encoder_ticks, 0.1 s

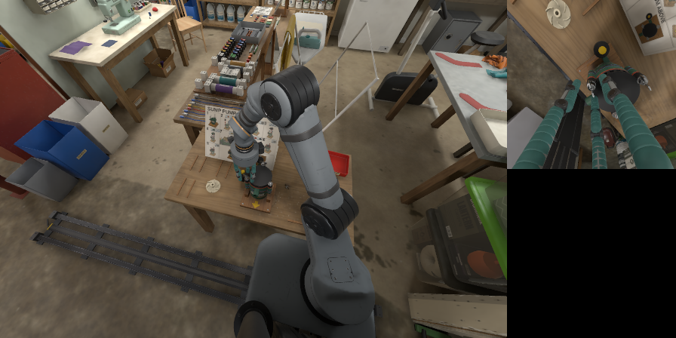R joints -18 -37 33 116 -9 37 129, 399 319 216, -1 -1 -100, 99 11 -1, 45. Torso joints 914. Base. Head 15 57. Camera 8 186 914, 52 14 -84, 25 -97 0
1848,1624,2423,3370,1947,2467,3514,45,914,0,0,2048,2213,2700

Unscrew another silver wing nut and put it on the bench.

1830,1646,2416,3386,1949,2450,3710,5,914,0,0,2048,2213,2700
